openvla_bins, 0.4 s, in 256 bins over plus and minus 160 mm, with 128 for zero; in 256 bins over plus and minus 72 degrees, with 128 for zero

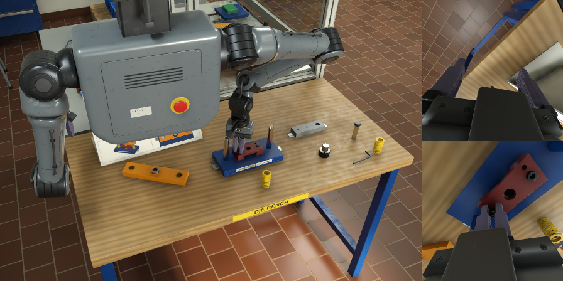R 104 30 1639, 0 77 64, 97 16 -20, 12. L -551 -2 1578, 1 77 64, 56 -53 63, 94. Base. Camera 1144, 0 -77 -64

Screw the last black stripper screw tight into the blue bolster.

128 128 128 128 128 128 73 128 128 128 128 128 128 255 128 128 128
